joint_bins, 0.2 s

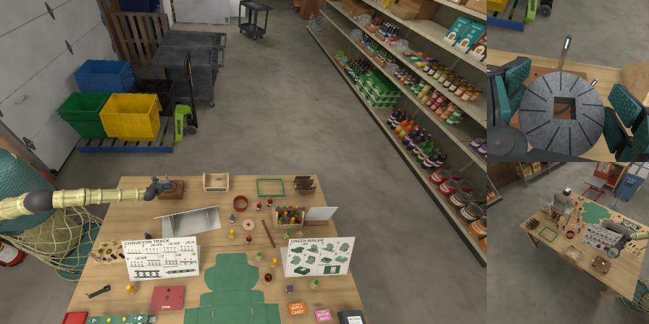R joints 115 -12 33 64 39 -43 80, 847 358 231, -7 80 -60, 100 9 0, 89. Torso joints 705. Base. Camera 1527 -413 1518, -10 65 -75, 98 21 6

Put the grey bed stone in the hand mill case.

135 121 128 123 128 125 139 175 128 128 128 128
